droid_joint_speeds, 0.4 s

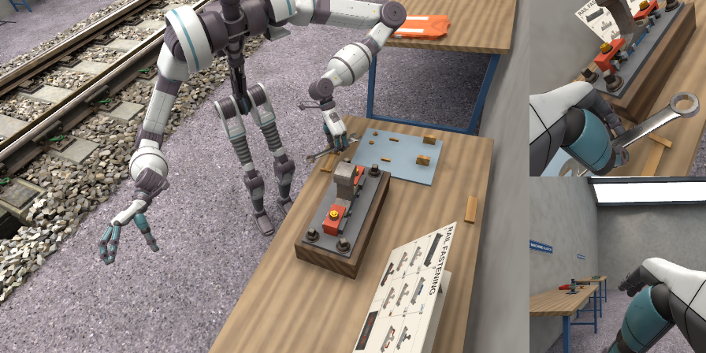R joints 3 35 22 115 -19 -47 90, 613 -669 274, 77 -22 -60, 21 -79 57, 119, tips 21 -14 152, 30 130 154, 6 130 155. L joints 70 65 -95 140 13 -76 91, 442 198 113, -1 0 -100, -100 -4 1, 19, tips 22 -37 153, 31 -76 155, 6 -77 155. Torso joints 521. Base. Camera 1362 -418 1112, -67 20 -71, 44 88 -17

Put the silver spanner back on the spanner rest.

[0.00, 0.00, 0.00, 0.00, 0.00, 0.00, 0.00, 0.00, 0.000, 0.000, 0.000, 0.000, 0.000, 0.000, 0.000, 0.000, 0.000, -0.31, -0.38, 0.09, -0.15, -0.06, -0.87, 0.93, 0.97, 0.000, 0.000, 0.000, 0.000, 0.000, 0.000, 0.000, 0.000, 0.000, -0.001, 0.000, 0.000, 0.000]
